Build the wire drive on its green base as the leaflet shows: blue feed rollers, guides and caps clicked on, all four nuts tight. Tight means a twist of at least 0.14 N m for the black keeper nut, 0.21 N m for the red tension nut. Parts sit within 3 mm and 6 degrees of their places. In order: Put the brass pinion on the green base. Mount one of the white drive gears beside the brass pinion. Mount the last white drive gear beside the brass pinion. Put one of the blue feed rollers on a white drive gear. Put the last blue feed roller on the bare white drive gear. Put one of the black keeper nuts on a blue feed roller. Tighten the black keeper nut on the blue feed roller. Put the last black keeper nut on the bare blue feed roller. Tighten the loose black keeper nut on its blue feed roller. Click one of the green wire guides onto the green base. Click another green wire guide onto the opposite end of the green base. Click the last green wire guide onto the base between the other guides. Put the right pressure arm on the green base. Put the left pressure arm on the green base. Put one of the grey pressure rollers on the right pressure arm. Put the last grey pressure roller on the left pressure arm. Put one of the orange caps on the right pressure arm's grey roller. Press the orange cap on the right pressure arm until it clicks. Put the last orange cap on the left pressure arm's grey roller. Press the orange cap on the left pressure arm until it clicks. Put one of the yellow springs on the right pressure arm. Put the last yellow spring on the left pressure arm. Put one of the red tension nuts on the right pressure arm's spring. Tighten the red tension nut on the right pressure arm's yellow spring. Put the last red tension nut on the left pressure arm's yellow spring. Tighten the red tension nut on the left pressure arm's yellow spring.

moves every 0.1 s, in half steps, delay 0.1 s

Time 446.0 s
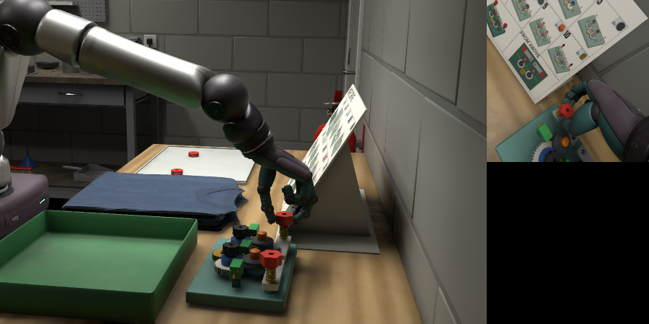C514 R522582495499600500598501520026t515526624i524567625m506568625r490540566l479539559e414504502

R497496501498620499500t501506499r500500497l501500497
R497496501499620497500t501507499i500496499m500496499r500500497l501501498
R498496499498620499500t502508498m500495499l501500498
R498496499498622499500t502509498i499494499m500494498r500500497l500500498
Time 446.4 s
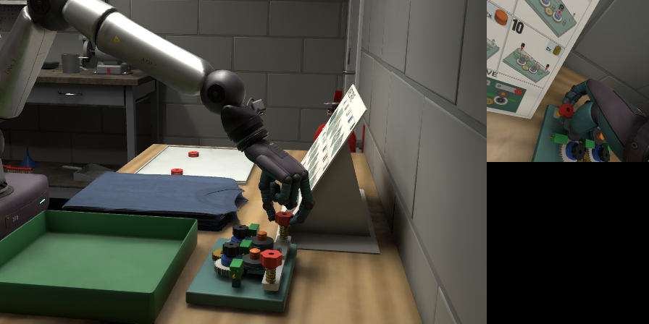C514 R522582495499600501588501453025t514528624i524567625m506568625r490540562l479540556e419494528

R500494500497628501500t502510498r500500497l500500498
R500494500496630500500l500500498
R499494502495622502500r500501497l500501498
R499496502496600500500l500501498
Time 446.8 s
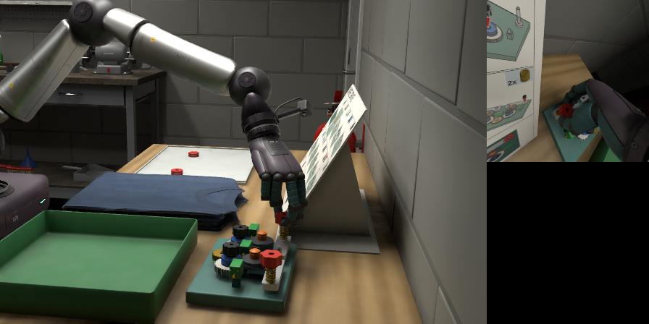C514 R522582495500600501533501406024t515527624i524567625m507567625r491540559l479540553e430502551

R497496501497562501500
R497496501500530500500r499501499l500501499
Rt501507498i500495499m499496499
Rt501506499i500496499r499501499
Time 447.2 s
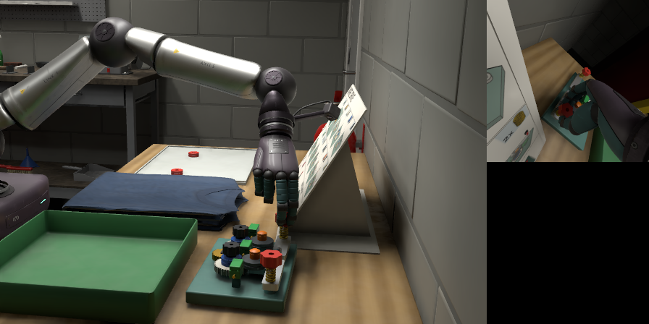C514 R522582495500600500498500400024t515528624i524567625m507567625r490542557l478541551e438512556

Rr500501499
Rt501505499i499496499m500496499
R497496501500498500500t500502499i499498499m500498499
R497496501500494500500t500499500i500501500m500501500r500499500
R497496501500480500500t500498500i500502500m500503500
R498498499500462500500t500495500i500504500m500505500
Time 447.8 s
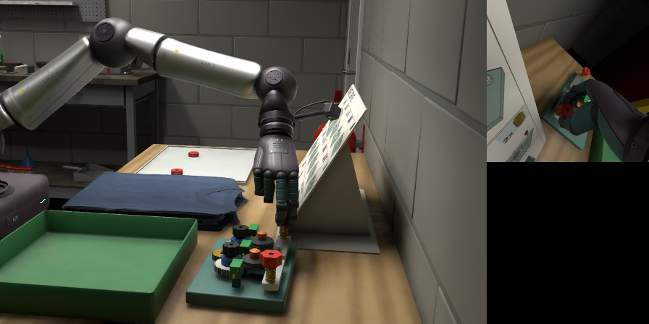C514 R522582495500600500499500400026t515527624i524568625m506568625r490542556l478541551e438512555

R498498499500438500500t500494500i500505500m500506500r500500503l500499502
R496500498500416500500i500504500m500503500r500499504l500498505
R495498498500400500500i500502500r500501505l500499504
R495500498501392498500r500499506
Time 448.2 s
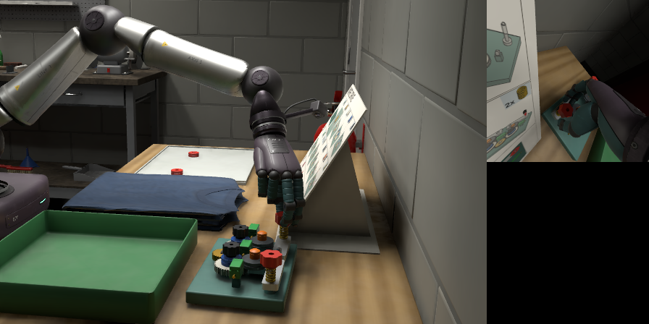C514 R522582496500600500529500404037t515522624i524573626m506574625r490541559l478540553e433505554

R496500498501390498500t500499500l500500502
R496500498501390498500
R499496497499396497500r500500502
R499494497500408496500l501500502
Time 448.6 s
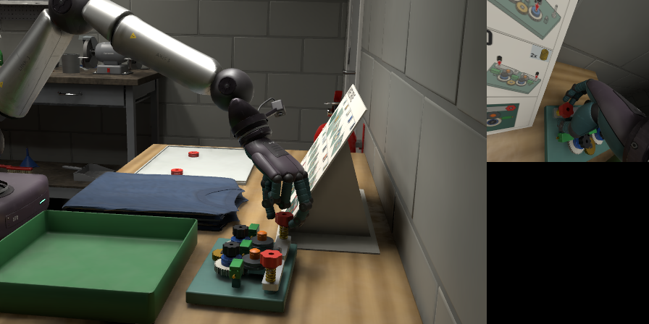C514 R522582496498600500580502440038t515521624i524574625m506573625r490540564l478540557e422495539

R499492497502436496500
R499492497502464496500
R498496499l500500501
hold
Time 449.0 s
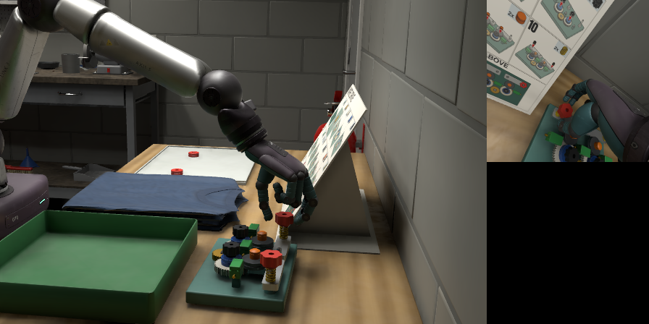C514 R522582495500600500598500478038t515520624i524574625m506573625r490540566l479540558e416495521

hold
Rl500499501
hold
Rt500502500i500497500m500498500
R497498501500502500500t500504500i500495500m500495500
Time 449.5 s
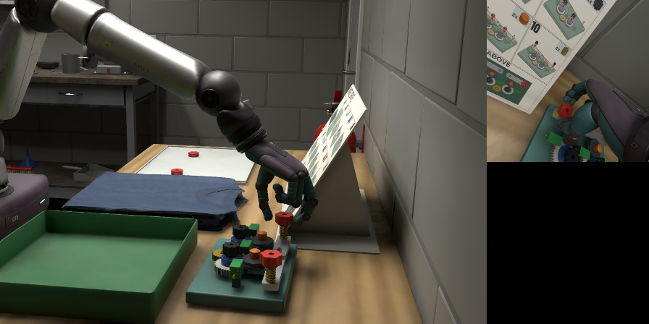C514 R522582495500600500598500480038t515520624i524574625m506573625r490540566l478539560e416495520

Rt500504500i500495500
R498498499500504500500t500504500i500495500m500495500
R498498499500504500500t500503500i500495500m500495500
R498498499500506500500t500503500i500494500m500495500
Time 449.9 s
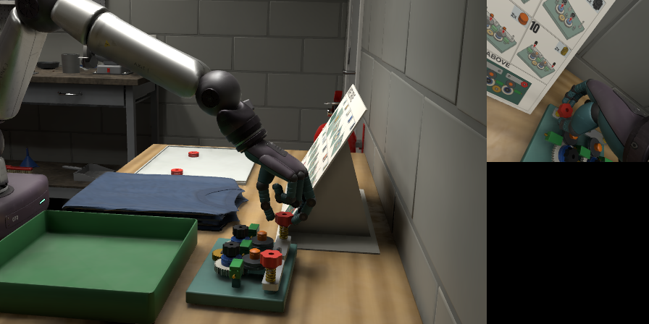C514 R522582495500600500598500479028t515525624i524568626m506568625r490540566l478539560e416495521

R497498501500510500500t500504500i499500500m501500500
R497500501500522500500t500499500i499498499m500499499
R497500501499536502500t500504499i499496499m500496499l501500499
R497500501499560502500t501508498i499492498m500493498r500500497l501500497
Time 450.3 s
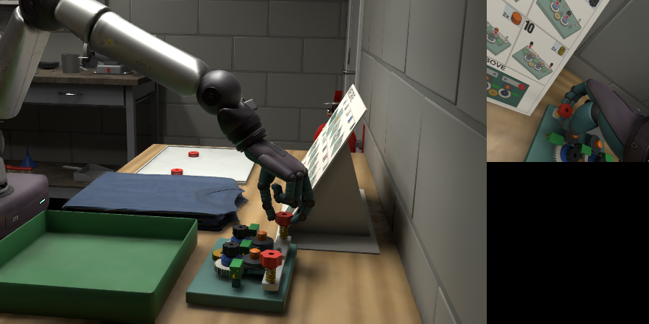C514 R522582495500600500596500471026t515526624i524567626m506567626r490540566l478539560e417494523

R497500501499582502500t501513497i499491498m500492497
R497498501500600500500t502512497r500500497
R497498501498608499500r500500497l501501497e559542618
R497498501498610499500
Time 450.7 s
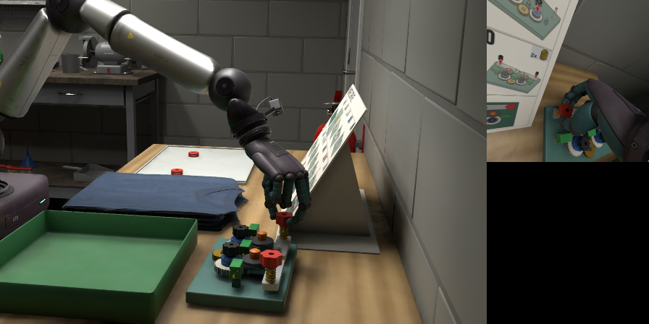C514 R522582495500600501572501431023t515527624i525566626m506566625r490540563l479539557e423495540

R497498501497610501500r500500497
R497498501497602501500r500500497l500500498
R499498502497590501500
R497498501500562500500r500501497l500500498
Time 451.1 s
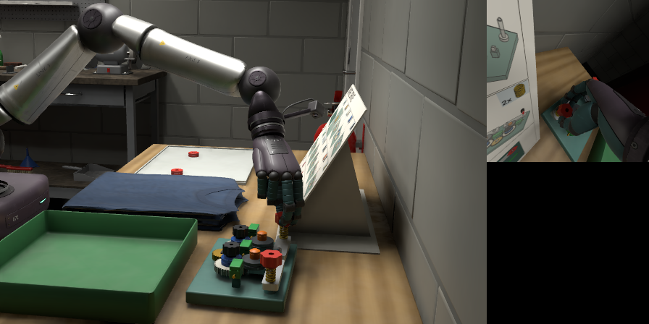C514 R522582495500600500518500402023t516527624i525566626m506566625r491540559l479540554e433505554

R497498501500534500500
Rt501509498i498493498m500494498l500501499
Rt501510497r499501499l500501499
Rt501511497i498492498
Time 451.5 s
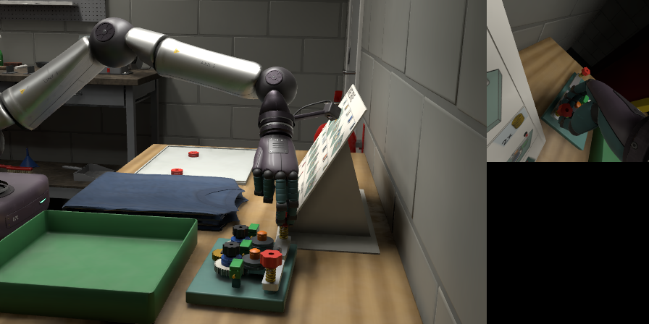C514 R522582495500600500497500400024t515527624i524566626m506566625r491541557l479540552e438512555

R497498501m499493498r499501499l500501499
Rt501507499i499494499m500496499
R497498501500496500500t500502500i500499500m500499500l500500501
R497498501500488500500t500498500i500501500m500502500r501499501l500499501
R497498501500468500500t500496500i500503500m500504500
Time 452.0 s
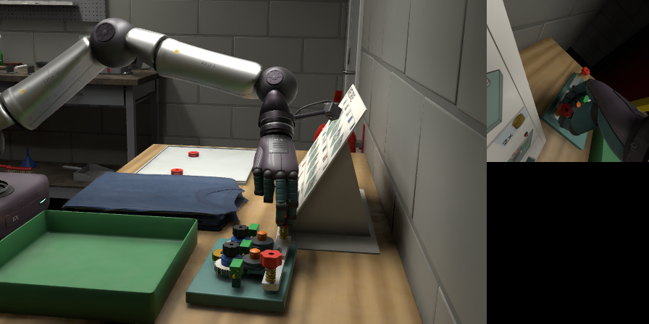C514 R522582495500600500497500400024t516527624i524567626m506566626r490542556l478541551e438512555

R498498499500444500500t500493500i500507500m500506500r500499501
R498498499502418501500t500495500i499507499m500506499r500500503l500500502
R496498498502398501500i499504499m500503499r500499503l501499505
R496500498500386500500r500499507
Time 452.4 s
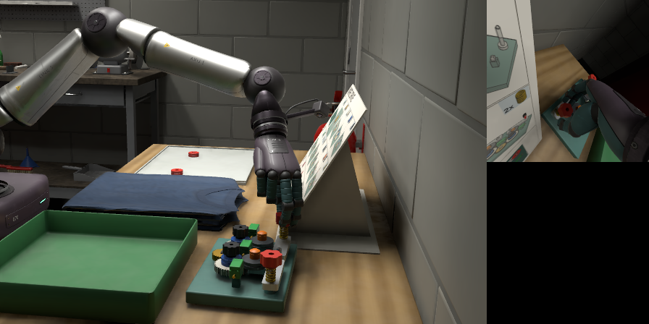C514 R522582496500600500524500403036t516522624i524573626m506572626r490541558l478540552e434506555

R496500498501382498500i500499500
R496498498501380498500l500500502
R497496497501380498500r500500502l500500502
R497494497502380496500
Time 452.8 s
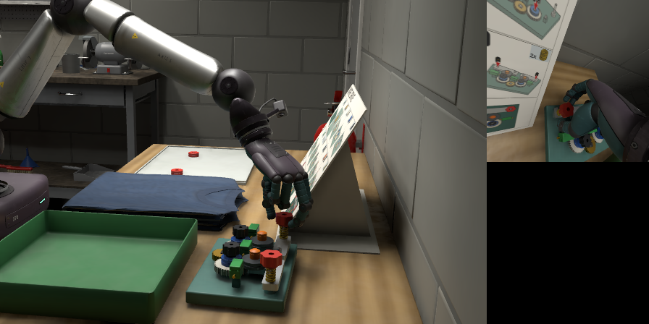C514 R522583496498600501579502439038t515521624i524574625m506573625r490540564l479539557e423495539

R499492497502380496500
R499492497502380495500r500501501l500500501
R500490496502382495500
R498492495504394495500
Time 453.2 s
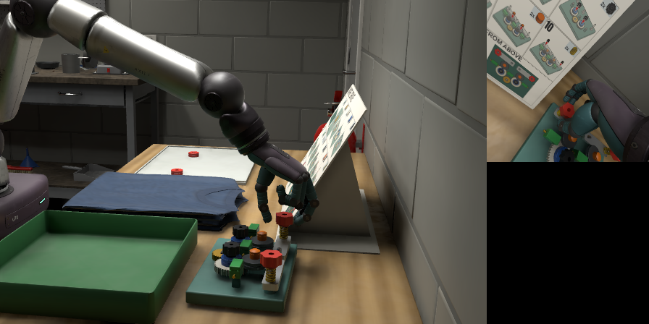C514 R522583496498600499600502504038t515521624i524573625m506573625r490540566l479539559e415498512

R498494495503414497500
R497496497503446497500
hold
hold
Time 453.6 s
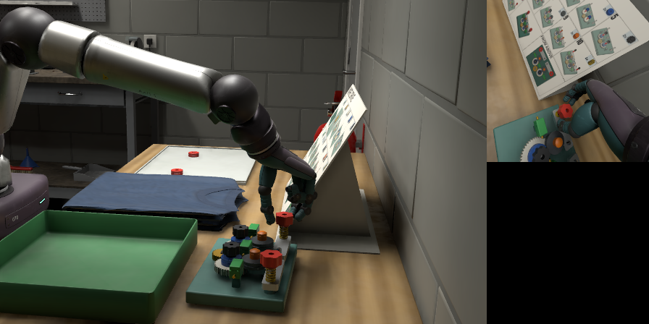C514 R522582495500600500584500554038t515521624i524573625m506573625r490540566l478539559e417510497

R498500499500498500500
hold
Rt500501500i500498500m500499500
Rt500504500i500495500m500496500
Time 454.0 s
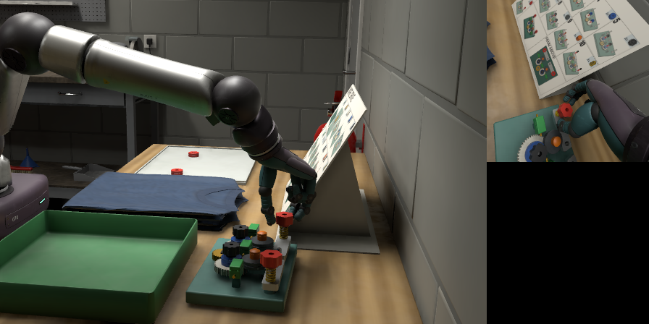C514 R522582495500600500582500557038t515521624i524573625m506573625r490540566l478539559e417511496

hold
R499498502500502500500t499504500i500495500m500496500
R499498502500504500500t499503500i500495500m500496500
R497498501500508500500t500503500i500495500m500496500
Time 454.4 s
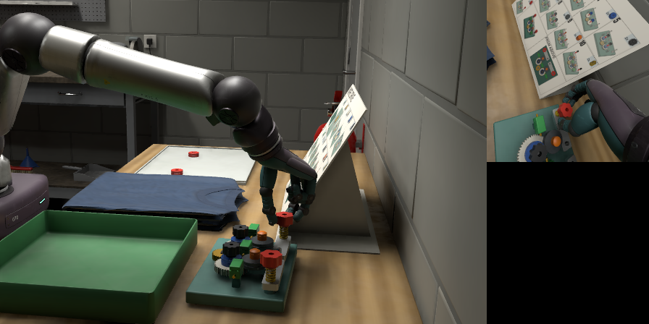C514 R522582495500600500582500557029t515525624i524569625m506569625r490540566l478539559e417511496

R497498501500510500500t500503500i500499500m500496500
R497498501500522500500t500501500i500499500m500499500
R497498501500538500500t501506499i499496499m500498499r500500498l501500499
R497498501500566500500t501509498i499494498m500496498r500500497l501500497
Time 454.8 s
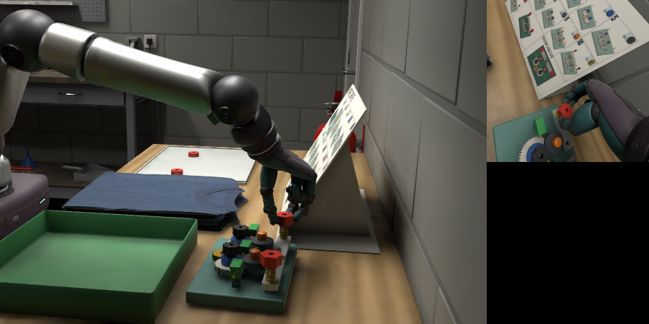C514 R522582495500600500586500552026t515526624i524567626m506567625r490540566l478539559e416509497

R497500501499590502500t501508498i499495498
R497500501499608502500t501508498i499495499m500495499r500500497
R497500501498616499500t502509498i499494499r500500497l500500498
R497500501498618499500t502510498m500494499l500500498
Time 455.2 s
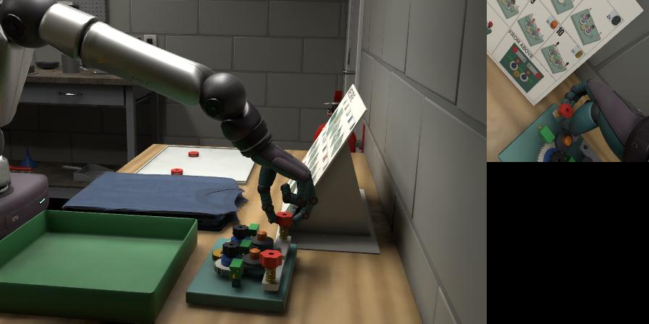C514 R522582495498600501600502508024t514527624i524566625m506567625r491540563l479539557e415499509

R497498501498618499500t503511497i499493498m500493498r500500497l501501498
R497498501498618499500l501501498
R497498501498620499500r499500497l500501498
R497496501496620500500l500500498
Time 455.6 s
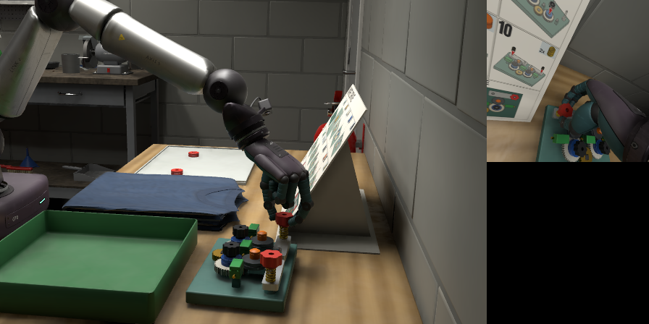C514 R522582495499600502583502444023t515528624i524565625m506567625r491540560l479540554e422495536

R499496502496620500500r500501498l500500498
R499496502497610503500
R499498502497598501500
R499498502499568502500t501512497r499501499l500501499
